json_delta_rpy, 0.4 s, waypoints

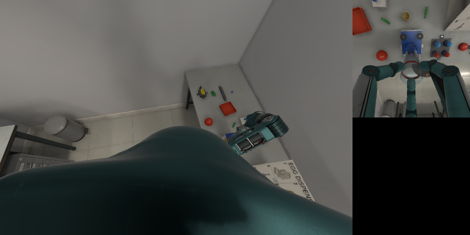R 371 -334 310, 0 0 -100, -97 23 0, 36, tips 0 -25 152, 23 13 152, -23 13 152. Base. Camera 90 9 962, 42 6 -91, 15 -99 0

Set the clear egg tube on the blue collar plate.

{"arm": {"position": {"x": -2.6, "y": -0.3, "z": -15.5}, "grip": 0.14, "thumb": {"thumb_x": -1.0, "thumb_y": 15.0, "thumb_z": -6.0}, "index": {"index_x": -20.0, "index_y": -9.0, "index_z": -9.0}, "middle": {"middle_x": 20.0, "middle_y": -14.0, "middle_z": -10.9}}}
